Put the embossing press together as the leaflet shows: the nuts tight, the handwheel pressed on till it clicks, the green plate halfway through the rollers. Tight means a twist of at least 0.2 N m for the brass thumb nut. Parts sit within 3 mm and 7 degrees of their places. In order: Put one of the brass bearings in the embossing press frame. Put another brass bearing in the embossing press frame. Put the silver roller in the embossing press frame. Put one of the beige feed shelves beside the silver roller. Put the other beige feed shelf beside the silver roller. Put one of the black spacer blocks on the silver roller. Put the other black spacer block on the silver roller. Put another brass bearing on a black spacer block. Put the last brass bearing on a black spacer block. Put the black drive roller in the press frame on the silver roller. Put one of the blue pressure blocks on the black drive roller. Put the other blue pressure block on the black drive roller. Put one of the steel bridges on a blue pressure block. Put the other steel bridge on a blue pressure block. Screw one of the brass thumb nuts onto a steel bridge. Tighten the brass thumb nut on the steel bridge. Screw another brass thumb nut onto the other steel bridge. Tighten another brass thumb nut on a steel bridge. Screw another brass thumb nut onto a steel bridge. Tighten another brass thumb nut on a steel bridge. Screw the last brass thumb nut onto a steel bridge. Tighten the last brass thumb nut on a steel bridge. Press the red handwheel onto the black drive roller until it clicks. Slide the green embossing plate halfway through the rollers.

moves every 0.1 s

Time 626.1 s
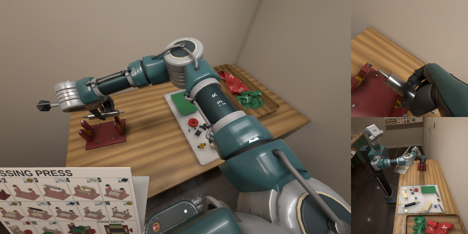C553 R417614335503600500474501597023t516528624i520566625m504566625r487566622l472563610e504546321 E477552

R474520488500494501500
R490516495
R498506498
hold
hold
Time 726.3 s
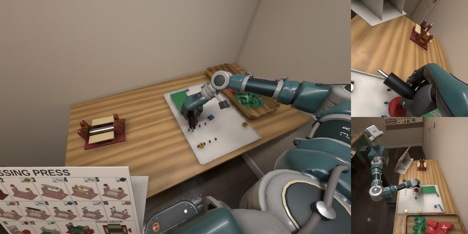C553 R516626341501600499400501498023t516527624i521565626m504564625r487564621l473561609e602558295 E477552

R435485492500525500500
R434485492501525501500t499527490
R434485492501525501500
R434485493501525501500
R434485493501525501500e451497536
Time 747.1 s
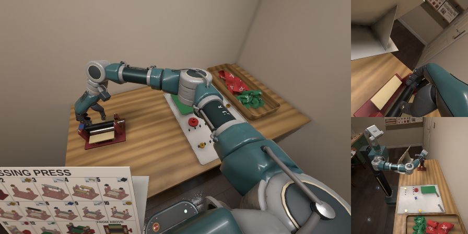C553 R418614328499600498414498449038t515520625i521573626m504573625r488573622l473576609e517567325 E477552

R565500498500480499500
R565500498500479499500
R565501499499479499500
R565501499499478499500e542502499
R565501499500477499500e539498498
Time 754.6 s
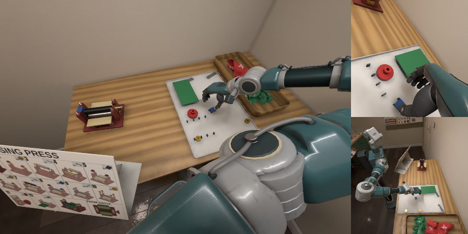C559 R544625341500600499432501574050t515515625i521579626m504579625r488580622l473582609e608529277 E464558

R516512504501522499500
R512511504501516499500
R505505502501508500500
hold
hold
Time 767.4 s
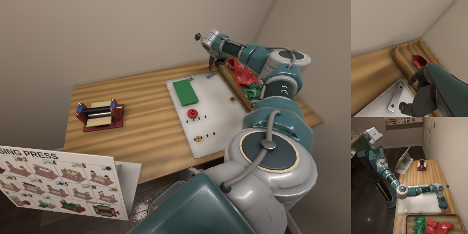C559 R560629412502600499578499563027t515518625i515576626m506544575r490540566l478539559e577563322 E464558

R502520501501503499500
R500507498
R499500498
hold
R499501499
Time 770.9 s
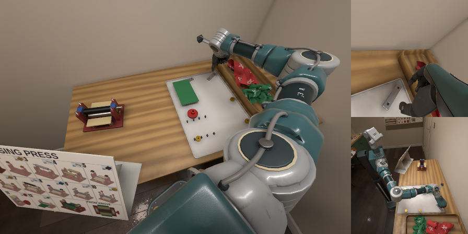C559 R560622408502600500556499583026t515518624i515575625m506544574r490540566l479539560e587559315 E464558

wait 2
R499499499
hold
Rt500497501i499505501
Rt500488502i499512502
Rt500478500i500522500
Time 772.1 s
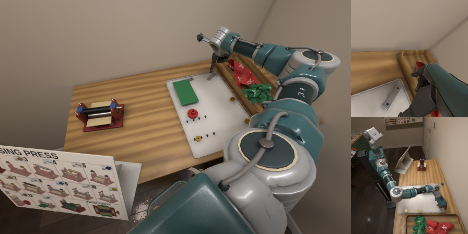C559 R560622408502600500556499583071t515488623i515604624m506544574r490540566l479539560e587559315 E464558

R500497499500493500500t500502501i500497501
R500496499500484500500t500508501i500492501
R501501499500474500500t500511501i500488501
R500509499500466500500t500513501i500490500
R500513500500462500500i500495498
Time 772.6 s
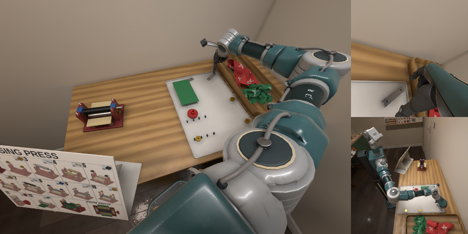C559 R560624408502600499519500598051t515501626i515590626m506544574r490540566l479539560e591557311 E464558

R500513500500461501500t500505499i500493490
R500512499500464501500t500501497i501489482
R501511499501467501500t500505493i501490484
R500510500501468500500t500510485i501491491
R500511500501468500500t501511484i501490498
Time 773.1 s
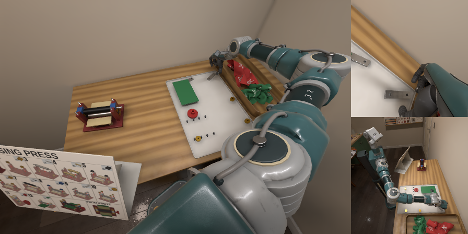C559 R560630409502600499459501591032t516512614i516575608m506544574r490540566l479539560e591558311 E464558

R499511500500468500500t501510489i501495500
R499511499500471501500t501510495i500495500e482513515
R499510499501476501500i500499500
R499505499501486500500t500500499i501496499m500500499r500500499l500500499
R499502497500494500500i500499500m500499500l500501500
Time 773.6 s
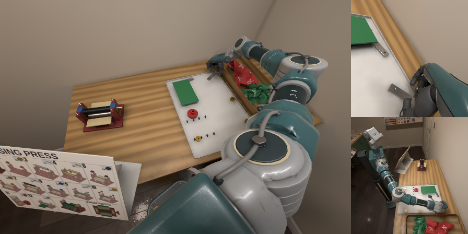C559 R560635409501600499427501568019t517522606i517568607m506544574r490540566l479539559e585563316 E464558

Rt500501500m500500501
Rm500500501
Rt501505500
R499499499t500502499i500498499m500500499
R500504499t500502500i500500501l500499500
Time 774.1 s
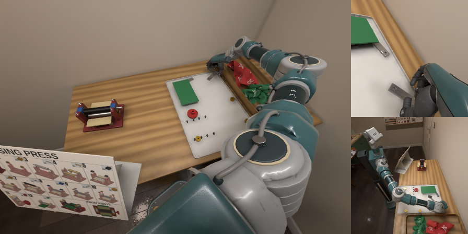C559 R560636409501600499426501568015t517525606i517567607m506543574r490540566l478540560e584563316 E464558

R500514499500501499500t500502499i500498499
R500521499t500501500i500501500
R499521499m500500501
R500517498
R500513498
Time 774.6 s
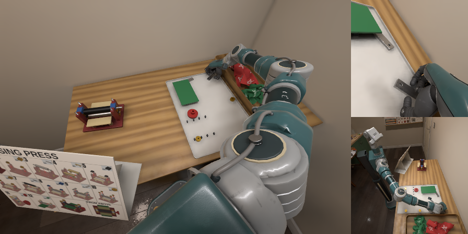C559 R560645409502600499427502568014t517526606i517568607m506543575r490540566l478539560e581568318 E464558

R500507498
hold
hold
Rt501504500i500496501
hold
hold
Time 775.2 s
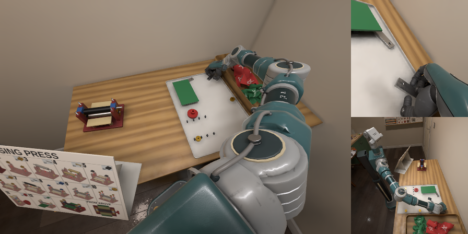C559 R560646409501600500427501568010t517529606i518565607m506543575r490540566l478539560e581569318 E464558

Rt500502501i500496501
Ri500496501
Rt500502500i500501500
R500502497500500499500t500500499i500499499m500500499
Rt501502498i501496498m500500497r500501498l501501498
Rt500505498i501493498r500500497
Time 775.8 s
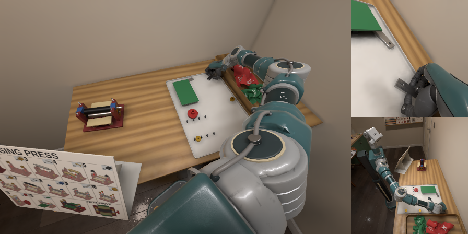C559 R560646409502600500427501569007t518531606i518563607m506543573r490540565l478539559e581569318 E464558

Rm500500497r500500497l501501497
Rt500506498i501493498m500500497r500500497
Rm500500497r500500497l501500498
Rt500507498i501492498m500500497r500500497l500500498
Rm500500497r500500497l500500498
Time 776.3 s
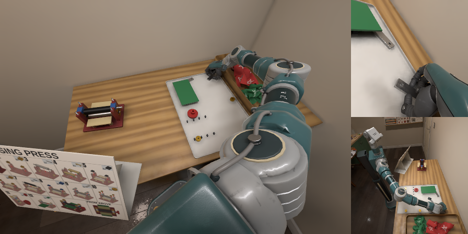C559 R560646409502600500427501569007t518531606i518562607m506543569r490540561l479540555e581569318 E464558

hold
R495495495500499500500t501507497m500500497r500501497l500501498
R486484491500498500500
R470477484500497500500
R454478476500495499500m500501498r500501499l500501498
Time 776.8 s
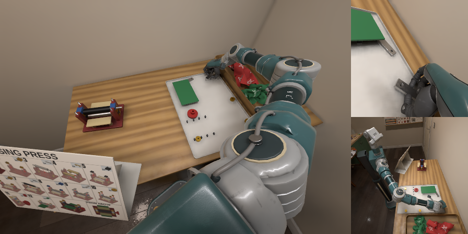C559 R554642406502600500426501567007t518531606i518562608m506543565r490541557l478541553e584565316 E464558

R442483472500493500500
R439486471500492500500
R440487471500492500500m500501499r499502499e498494503
R440487470500492500500
R440486471500491501500
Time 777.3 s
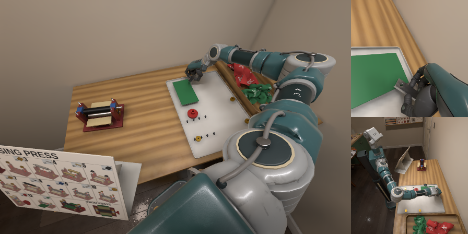C559 R524634393502600500417502556007t518531606i518562608m506545563r490543556l478542551e586560315 E464558

R440488470500490501500
R440487471500490501500
R440487471500490500500
R440487470500490500500
R439487470500490500500
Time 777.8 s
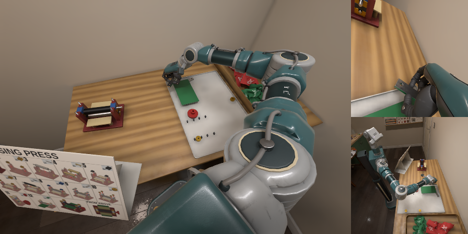C559 R492629379502600500409501541007t518531606i518562608m506545562r490543556l478542551e578563321 E464558

R440487470500490501500e471504517
R440488471500489501500e466504518
R441487471500489501500e464504517
R440488470500490500500e460506516
R440487471501490500500e457503515
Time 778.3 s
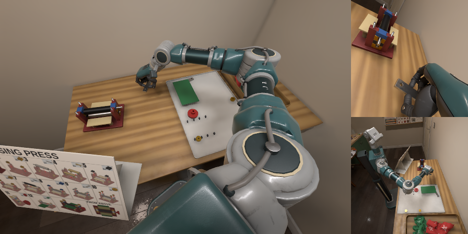C559 R461623365501600501403500523007t518531606i518562608m506545562r490543556l478542551e561566330 E464558

R440488471500490500500e454503513
R441487471500490501500e451502511
R440487470500490501500e449501508
R441487471501490500500
R440488471501491500500
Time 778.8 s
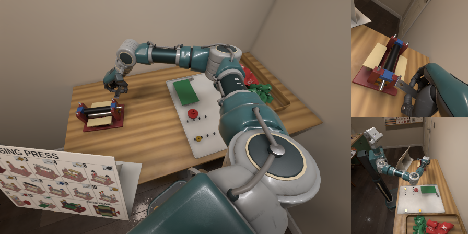C559 R430617351500600501400500505007t518531606i518562608m506545562r490543556l478542551e535566336 E464558

R440487471500492501500
R440487470500492501500
R441489471500492501500e441494490
R442494471500493500500
R451503476501495500500
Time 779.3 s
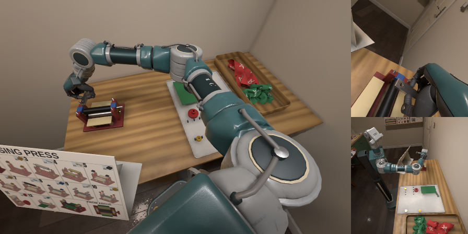C559 R399611337500600501400500491007t518531606i518562608m506545562r490543556l478542551e504564332 E464558

R466516482501497501500t500507497i502492496
R483520491500498501500
R495512496
hold
hold
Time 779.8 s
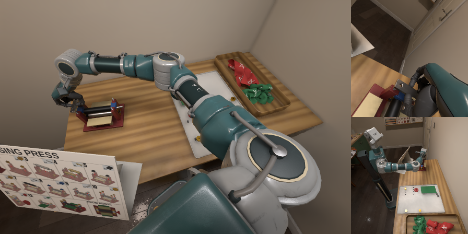C559 R390617332500600501401500487007t518531607i519562608m506545562r490543556l478542551e495567328 E464558

hold
R501501498501501500500
R501502498502501500500
R501503498
R500504498
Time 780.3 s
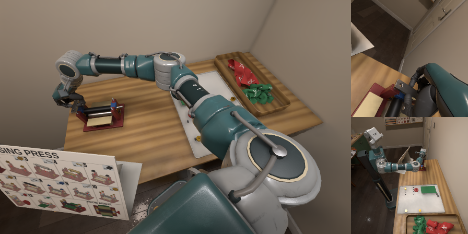C559 R390618332500600502401500488007t518531607i519562608m506545562r490543556l478542551e496567328 E464558

R500505499
R500504499
R500502499500501500500
R500500498
hold
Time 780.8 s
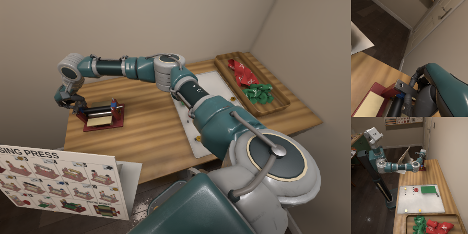C559 R390620332500600502401500489007t518531607i519562608m506545562r490543556l478542551e496568328 E464558

hold
R500503499
R500506499
R500507498
R500505498
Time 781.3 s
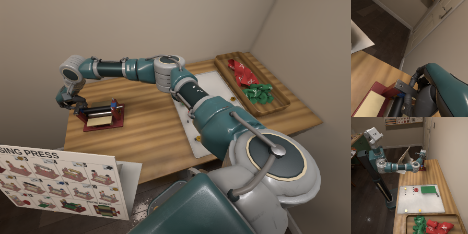C559 R390622332500600502401500489007t518531607i519562608m506545562r490543556l478542551e496570328 E464558

R500503498
hold
hold
hold
Rt500503499i500496498
Rt499500500i500499500
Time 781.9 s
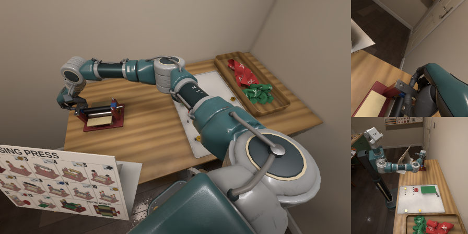C559 R390623332500600502401500489007t518531607i519562608m506545562r490543556l478542551e496570327 E464558

Rt500499500i500501500
Rt500498500i500502500
Rt500497500i500502499
Rt500497500i500503499
Rt499495500i499506500m500499504r500498504l501498502
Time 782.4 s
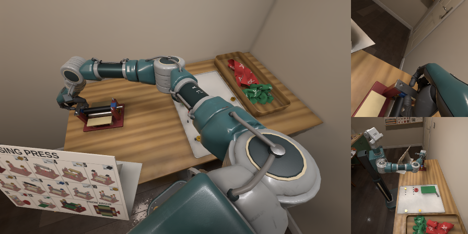C559 R390623332500600502401500489012t518528607i518565608m506545562r490543556l478542551e495570328 E464558

Rm500498507l501498503
Rm500498507r500498507l501498506
Ri499501500m500500506
Rm500500505r500500504
Rr500500502l500500502
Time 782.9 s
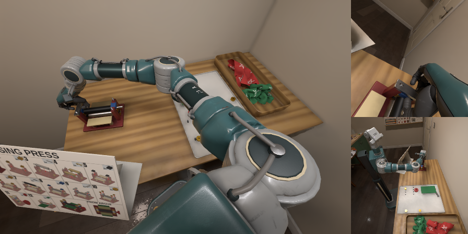C559 R390623332500600502401500489018t517524607i517570608m506543572r490541563l479539557e495570328 E464558

R500490499r500500502l500500502
R500474499
R500460498r500500501
R501454498
R500462498
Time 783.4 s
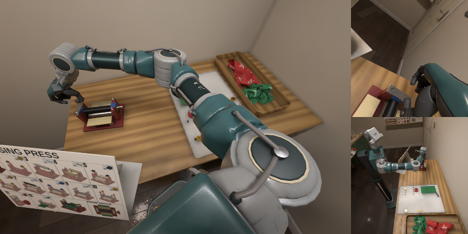C559 R390609332499600502401500489018t517524607i517570608m506543574r490541565l479539559e496564329 E464558

R500480498
R499495498
hold
hold
Rt500499501i500503501m500500501
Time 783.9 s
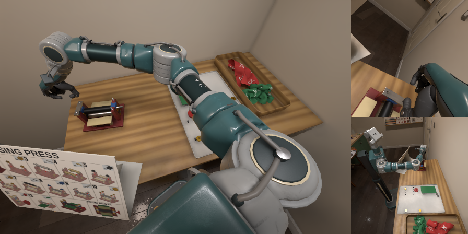C559 R390604332500600502401500489018t517524607i517570608m506543574r490541565l479539559e495561329 E464558

Rt501489510i499516506m499505512r500500504l500500502
Rt501470514i500538506m498527535r499509529l501500517
Rt499453506i503548500m497565538r495544548l497519540
Rt497453491i505541493m499578520r498576537l492561538
Rt497470487i504523492m500556501r499574511l490580509
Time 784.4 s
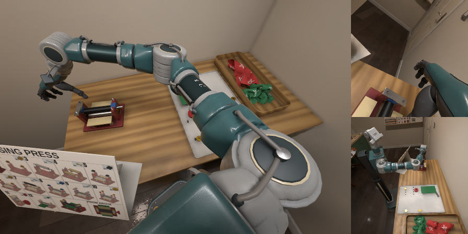C559 R390604332500600502401500489096t516473615i520625610m504614615r487597616l473578606e495561329 E464558

Rt498486489i502509495m501525493l494562487
Rt500494494m500510495r501517493l499528483
Rm500505497r500510494l500510490
R509501501t501507506i500494505m500495505r500498504l503494506
R525503506500499499500t500512510i500489510m500488510r500490509l502489510e523500510
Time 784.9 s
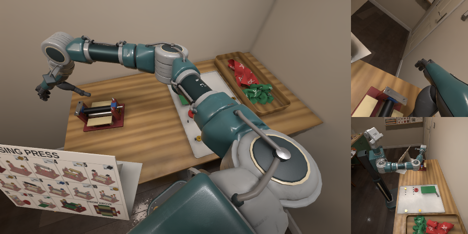C559 R392604333500600502401500489096t515467610i521627610m504626612r488626609l471619590e497562330 E464558

R542506512t500512509i500489509m500488509r500488509l502489510
R553507516500498500500t500509506i500488509m500488509r500488508
R559509517500498500500t500506503i500490506m500495503r500495503l500495504
R561510517500497499500i500494504m500495503r500495503e555506509
R560510516t500503501i500495502m500496502r500497502e554503505
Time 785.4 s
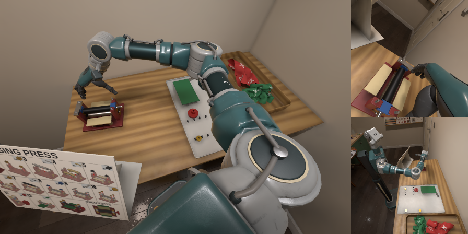C559 R421608341500600502401501485096t515480619i521612621m504613622r488612619l472608600e522564336 E464558

R560510517499497499500t500505503i500497502
R560510517499497499500t500500499i500496502m500499501
R560510518500497499500t500496498i500499501m500499501
R560509517500497499500t500502501
R560510517500497499500t500505502i500498500m500498500e548498489
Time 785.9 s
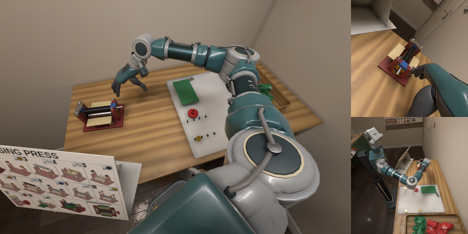C559 R452614350501600502402501480096t515482620i521609623m504610624r488610620l472607600e550567334 E464558

R560509517499497499500t500501501i501500500m500499500
R560510517499497499500t501500500i501500500
R560510517500497499500t500504501i500498500m500499500
R560510517500498499500t500502501i500501500m500501500
R560509517500498499500i500502499m500501500
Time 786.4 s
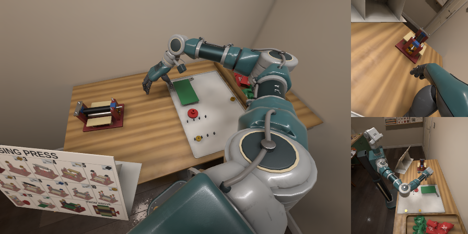C559 R483619359502600501403502475096t515486621i521608623m504609624r488610620l472607600e572565325 E464558

R560509518500498499500
R559510518500498498500
R558511517500498499500
R550513514500498499500e515492490
R538516510
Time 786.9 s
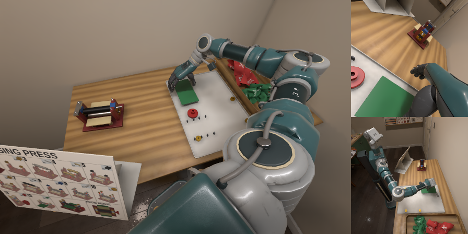C559 R512625368503600501404503472096t515485621i521609622m504609624r488610620l472607600e584561317 E464558

R523514506500499499500
hold
R502501499
R499499498500500500500
hold
hold
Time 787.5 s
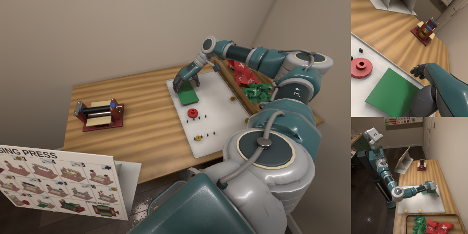C559 R516628369503600500404503471096t515485621i521609622m504609624r488610620l472607600e585561316 E464558

R500510499e496497503
R500519498e495500503
R500523498
R500521498
R500516499
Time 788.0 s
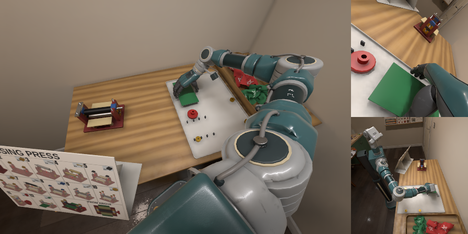C559 R517639369503600500404503471096t515485621i521609622m504609624r488610620l472607600e584564317 E464558

R500510499
R500504499
hold
hold
Rt502513503
Rt503522505
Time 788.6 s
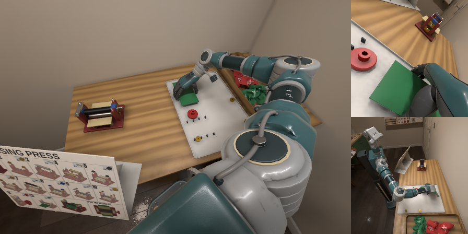C559 R517641369503600500404503471096t516492623i521609622m504609624r488610620l472607600e583565318 E464558

Rt503522504
Rt503522503
R499500498t503524502
Rt503523502
Rt503524501
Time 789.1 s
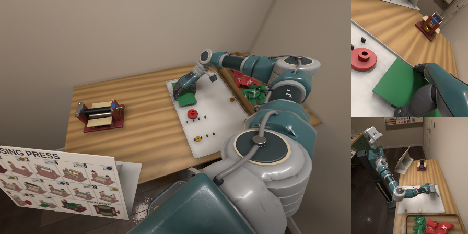C559 R517641369503600501404503471096t520503627i521616619m504612623r488613619l472607600e583565318 E464558

Rt502524500i500492503
Rt501523500i500491504m500497501
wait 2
R499484498499501500500
R499470498500504500500
R498468498500517501500
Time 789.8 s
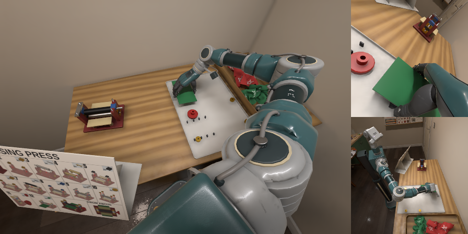C559 R516636369504600500404504473095t521505627i521618618m504613623r487614619l472607600e584563316 E464558

R496478498500530500500
R493488498500537500500
R490495498501537500500
R490501498501536500500
R491503498500535500500
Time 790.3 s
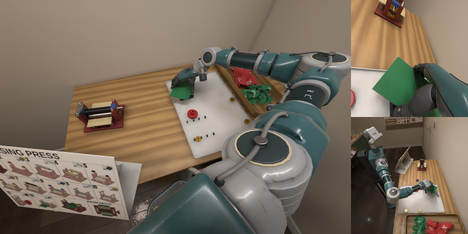C559 R513630369504600499405504532095t521505627i521618618m504613623r487614619l472607600e592557310 E464558

R492504498500534500500
R492505498500533500500
R491506498500534500500
R491507498500535500500
R491506499501533500500
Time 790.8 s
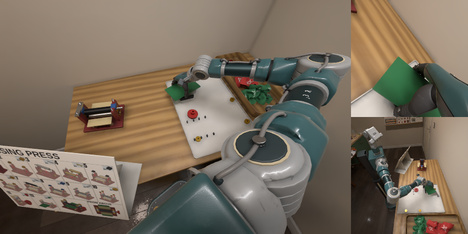C559 R509634368503600496441505580095t521505627i521618618m504613623r487614619l472607600e591559311 E464558

R491506499501528500500
R493504499501520500500
R497502499500510500500
hold
hold
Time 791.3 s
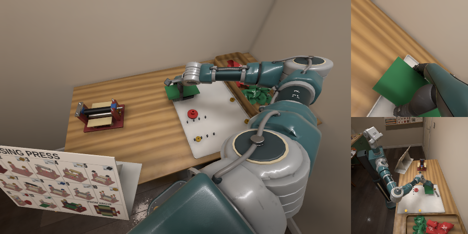C559 R506636368502600496467504594095t521505627i521618618m504613623r487614619l472607600e587562315 E464558

R500499499501500499500
Re498497502
R499499498
hold
hold
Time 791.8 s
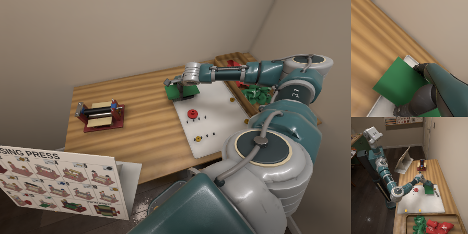C559 R506636368503600497467504594095t521505627i521618618m504613623r487614619l472607600e587562315 E464558

hold
R500505498498500499500
R500511498496500499500
R500512499497499499500
R499509499
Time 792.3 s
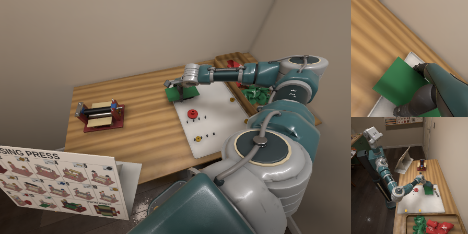C559 R507640368504600493466508594095t521505627i521618618m504613623r487614619l472607600e586563316 E464558

R500505499
R500502498
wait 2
R500500499
hold
Rt500516501i500492504m500497501r500497501
Rt500505500i500497501m500499500r500499500
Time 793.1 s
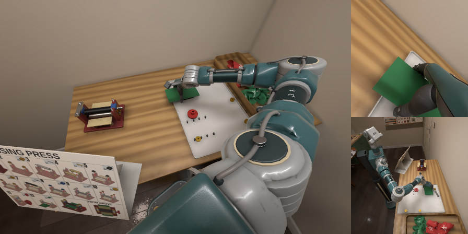C559 R507641368504600494466507594096t521505627i521619618m504613623r487614619l472607600e585563316 E464558

Rt500499500i500500499m500501500r500501500
Rt500499500i500501499m500501499r500502499l500502499
Rt500499501i500502499m500502499r500502499l500503498
Rt500499500i500503499m500503498r500502498l500503498
Rt499494499i500504497m500505496r500505496l500505496
